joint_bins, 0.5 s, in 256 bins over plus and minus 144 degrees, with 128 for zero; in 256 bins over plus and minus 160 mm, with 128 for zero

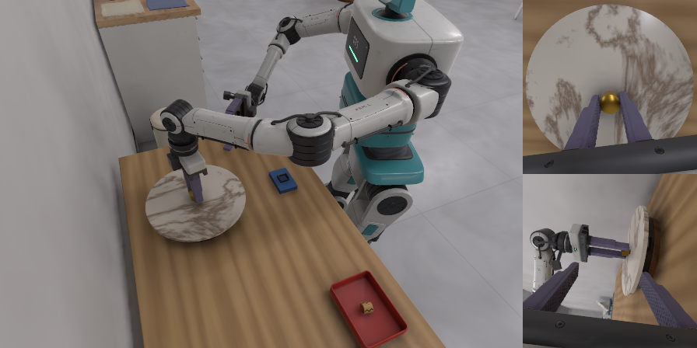R joints 67 37 -105 91 -129 -29 -74, 516 56 119, 34 94 0, 0 0 -100, 100. L joints 88 32 -95 60 -88 84 -121, 595 268 74, 0 -1 -100, -52 85 0, 31. Torso joints 395. Base. Camera 423 869 746, -1 -71 -71, -100 2 0

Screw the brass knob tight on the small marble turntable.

128 128 128 128 128 128 128 200 128 128 129 128 127 128 93 3 128 128 128 128
